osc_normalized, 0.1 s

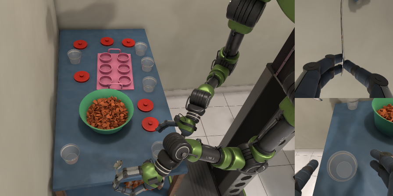R 393 46 892, 74 12 -66, 13 -99 -4, 100, tips 0 -59 146, 12 58 147, -12 58 147. L 620 268 1001, 96 9 -26, -26 58 -77, 0, tips 0 6 143, 12 -7 146, -12 -7 146. Base. Camera 674 610 1839, -20 -64 -75, -98 18 11

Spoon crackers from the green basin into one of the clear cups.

[-0.004, 0.004, -0.003, 0.000, 0.000, 0.000, -0.59, 0.000, 0.000, 0.000, 0.000, 0.000, 0.000, 0.000, 0.000, 0.000, -0.005, -0.003, 0.002, 0.001, 0.006, -0.004, 1.00, 0.000, 0.000, 0.000, 0.000, 0.000, 0.000, 0.000, 0.000, 0.000, 0.000, 0.000, 0.000]
